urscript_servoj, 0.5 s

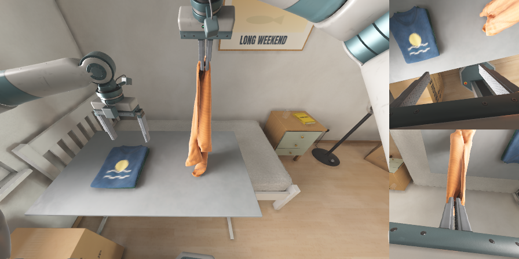R joints 119 13 -78 94 84 -101 80, 633 21 687, 57 0 -82, 0 100 0, 5. L joints 105 58 -89 122 104 -98 65, 489 300 451, 0 0 -100, 0 -100 0, 128. Torso joints 816. Base. Camera 141 10 811, 76 7 -65, 9 -100 0
servoj([2.0726, 0.2213, -1.3680, 1.6389, 1.4717, -1.7541, 1.3935]) # right
rq_move(245) # right
servoj([1.8347, 1.0162, -1.5448, 2.1312, 1.8218, -1.7060, 1.1341]) # left
rq_move(0) # left
set_torso([0.816])
set_base([0.000, 0.000, 0.0000])

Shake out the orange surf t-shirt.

servoj([2.0773, 0.2215, -1.3640, 1.6359, 1.4739, -1.7581, 1.3901]) # right
rq_move(249) # right
servoj([1.8411, 1.0156, -1.5410, 2.1289, 1.8296, -1.7124, 1.1341]) # left
set_torso([0.867])
